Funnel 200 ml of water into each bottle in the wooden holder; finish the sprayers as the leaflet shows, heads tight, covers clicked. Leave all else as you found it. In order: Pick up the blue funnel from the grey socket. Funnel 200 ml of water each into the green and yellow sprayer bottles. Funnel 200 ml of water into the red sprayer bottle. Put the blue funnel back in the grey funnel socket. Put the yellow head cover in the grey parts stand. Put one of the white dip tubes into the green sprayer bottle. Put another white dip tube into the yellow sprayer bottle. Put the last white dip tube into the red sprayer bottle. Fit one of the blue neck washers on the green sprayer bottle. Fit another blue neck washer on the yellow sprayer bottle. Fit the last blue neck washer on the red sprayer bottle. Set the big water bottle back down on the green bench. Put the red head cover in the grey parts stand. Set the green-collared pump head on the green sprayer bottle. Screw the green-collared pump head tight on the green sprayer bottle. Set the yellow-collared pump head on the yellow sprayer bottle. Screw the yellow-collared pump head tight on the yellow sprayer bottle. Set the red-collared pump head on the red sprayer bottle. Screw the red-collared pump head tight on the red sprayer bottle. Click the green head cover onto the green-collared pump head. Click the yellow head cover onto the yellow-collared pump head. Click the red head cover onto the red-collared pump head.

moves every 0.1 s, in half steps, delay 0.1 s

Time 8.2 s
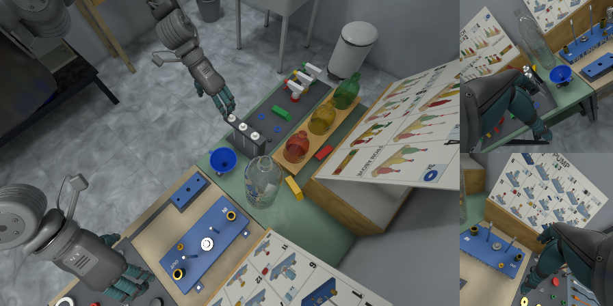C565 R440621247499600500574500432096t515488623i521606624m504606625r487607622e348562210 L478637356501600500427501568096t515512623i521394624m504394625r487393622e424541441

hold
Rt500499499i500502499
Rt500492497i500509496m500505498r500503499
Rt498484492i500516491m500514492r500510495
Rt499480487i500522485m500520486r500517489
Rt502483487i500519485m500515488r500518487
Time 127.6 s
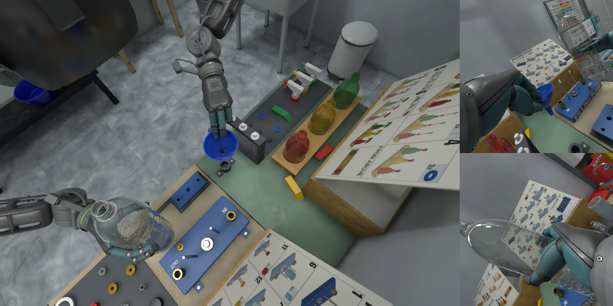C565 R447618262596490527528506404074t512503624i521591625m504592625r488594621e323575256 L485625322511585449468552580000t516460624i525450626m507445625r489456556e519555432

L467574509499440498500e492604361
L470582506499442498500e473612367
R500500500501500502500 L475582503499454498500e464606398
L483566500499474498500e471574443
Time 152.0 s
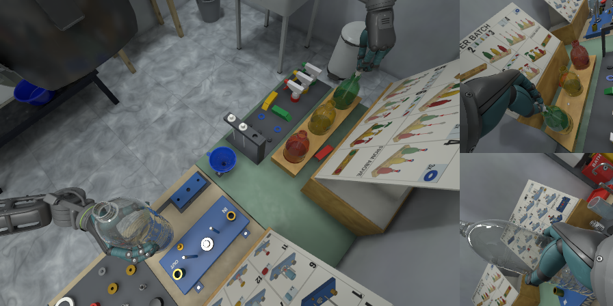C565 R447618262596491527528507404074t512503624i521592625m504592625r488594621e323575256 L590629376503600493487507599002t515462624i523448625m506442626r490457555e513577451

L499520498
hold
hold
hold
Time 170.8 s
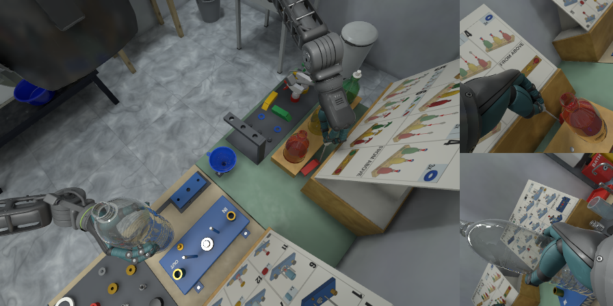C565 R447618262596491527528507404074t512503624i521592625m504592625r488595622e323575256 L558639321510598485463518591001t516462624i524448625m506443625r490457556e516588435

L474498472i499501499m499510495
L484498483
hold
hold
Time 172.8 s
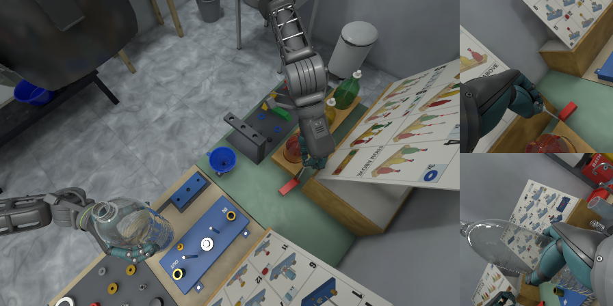C565 R447618262596491527528507404074t512503624i521592625m504592625r488595622e323575256 L542638304503600491462509592002t515462624i524448625m506443625r490457556e516590420

L468498469503500503500
L469498471
L469498471501500504500
L472500472
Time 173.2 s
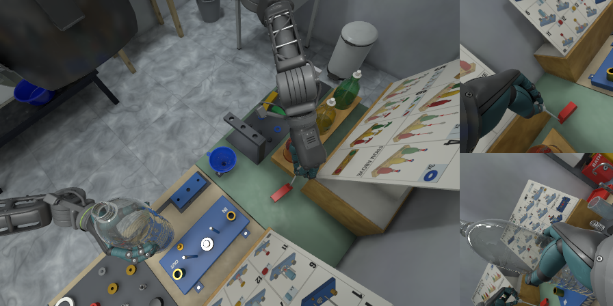C565 R447618262596491527528507404074t512503624i521592625m504592625r488595622e323575256 L535638299501600493462507592002t515462624i524448625m506443625r490457556e516591414

L475498475503500501500
L487488488503500501500
L500476500
L506470504
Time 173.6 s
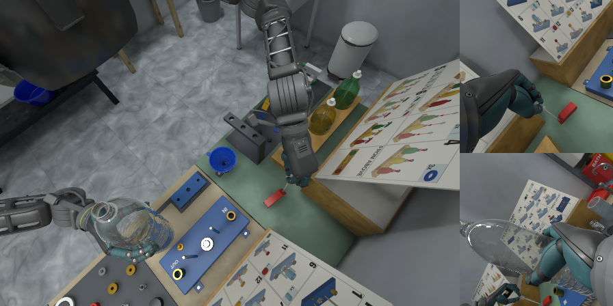C565 R447618262596491527528507404074t512503624i521592625m504592625r488595622e323575256 L531637295500600495462505592002t515462624i524448625m506443625r490457556e515591411

L503470503
L502480499
hold
hold
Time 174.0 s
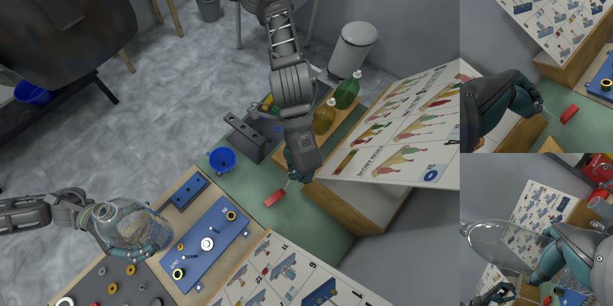C565 R447618262596491527528507404074t512503624i521592625m504592625r488595622e323575256 L532632295500600494462505592002t515462624i524448625m506443625r490457556e516589411

Lt498489496i500502499m499511494
L501498502
L503482512500506500500
L507462523500514500500
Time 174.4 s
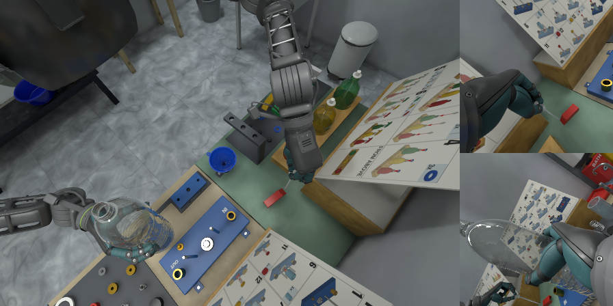C565 R447618262596491527528507404074t512503624i521592625m504592625r488595622e323575256 L532632296500600495463505593002t515462624i524448625m506443625r490457556e516588412

Rt503524500i499486501 L513438538500524500500
L517422549500530500500
L520412555498532501500
L520410555501534502500
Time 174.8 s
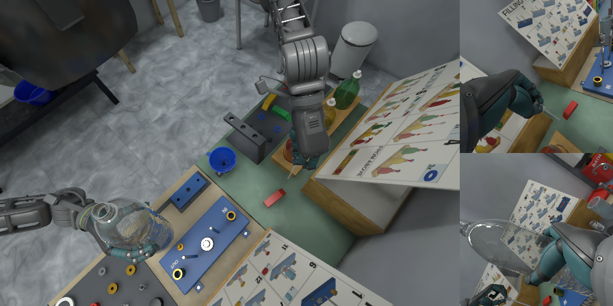C565 R447618262596491527528507404074t513503624i520592625m504592625r488595622e323575256 L534618304500600494479505598002t515462624i524448625m506443625r490457556e518583420

L518408555501534502500e507460534
L518410557501534502500
L524418559500534500500
L526432559500532500500
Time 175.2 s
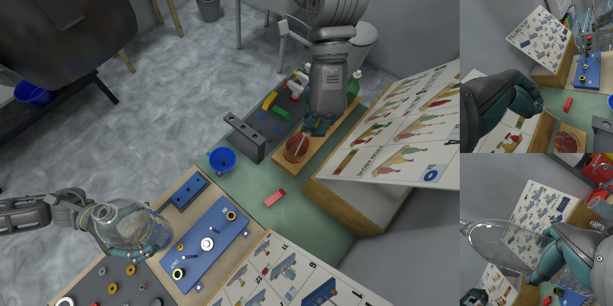C565 R447618262596491527528507404074t513503624i520592625m504592625r488595622e323575256 L538600316498600495503506600002t515462624i524448625m506443625r490457556e519576426

L523464547501524502500
L518492534503516501500
Rt501524499r501498500 L509508518
hold
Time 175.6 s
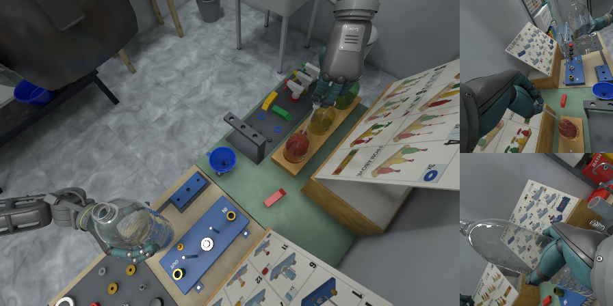C565 R447618262596491527528507404074t513503624i520592625m504592625r488595622e323575256 L542594325497600495519505598002t515462624i524448625m506443625r490457556e519575429

hold
hold
L498504501501500497500
L497512503502500495500
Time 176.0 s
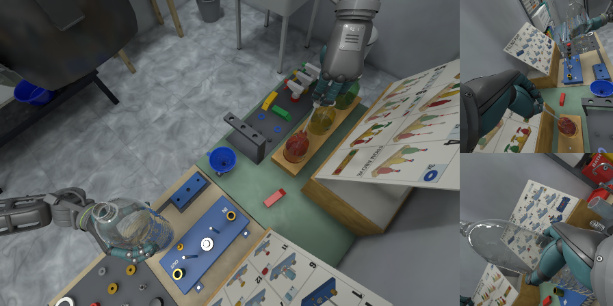C565 R447618262596491527528507404074t512503624i520592625m504592625r488595622e323575256 L542594325497600496519505598002t515462624i524448625m506443625r490457556e519575429

L497526503500500496500
L499538503
L500550500
L500560500
